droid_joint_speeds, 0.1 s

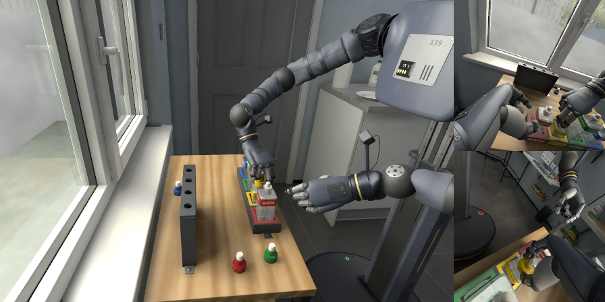R joints 50 35 -72 82 95 -67 -75, 473 -110 104, 0 -1 -100, -31 95 -1, 27, tips 14 24 124, 25 66 126, 7 66 125, -10 41 57, -21 41 52. L joints 28 52 -72 120 -13 -33 132, 446 55 180, 16 -80 -57, -98 -19 0, 16, tips 15 -25 124, 15 -69 125, 6 -43 74, -10 -40 66, -22 -39 60. Torso joints 778. Camera 776 546 556, -25 -86 -44, -97 26 3

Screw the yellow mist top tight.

[-0.30, 0.38, 0.03, 0.72, -1.01, 1.01, 2.16, 0.87, 0.000, 0.000, 0.000, 0.000, 0.000, 0.000, 0.000, 0.000, 0.000, 0.000, 0.000, 0.000, 0.000, 0.000, 0.000, 0.00, 0.00, 0.00, 0.00, 0.00, 0.00, 0.00, 0.84, 0.000, 0.000, 0.000, 0.000, 0.000, 0.000, 0.000, 0.000, 0.000, 0.000, 0.000, 0.000, 0.000, 0.000, 0.000, 0.000]
